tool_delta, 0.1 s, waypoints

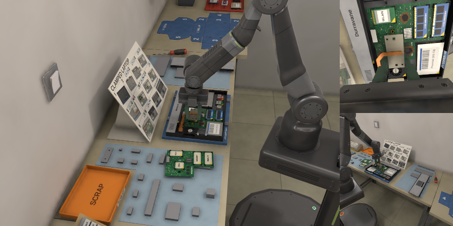R 73 875 1131, 0 100 0, 98 0 -18, 35. Base. Camera 1744, -1 60 80, 100 2 0

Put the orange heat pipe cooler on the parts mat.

R437518490500500500465 B500500500
